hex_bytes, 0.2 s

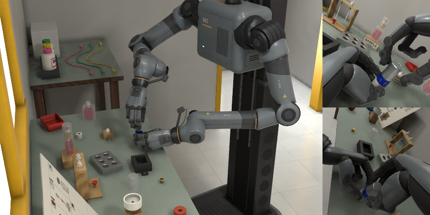R -94 795 1535, 0 100 2, -33 2 -94, 34, tips 17 22 123, 26 72 124, 6 72 125, -13 40 66. L -93 848 1524, -67 33 67, 71 1 71, 19, tips 15 -26 123, 25 -62 125, 6 -62 125, -14 -43 56. Base. Camera 884, -1 43 90, 100 1 0

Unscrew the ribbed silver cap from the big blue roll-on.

7FB82580180B811D23A71800800800800800800800800800800800800800800800800800800F5480F800800800800800800800800800800800800800800
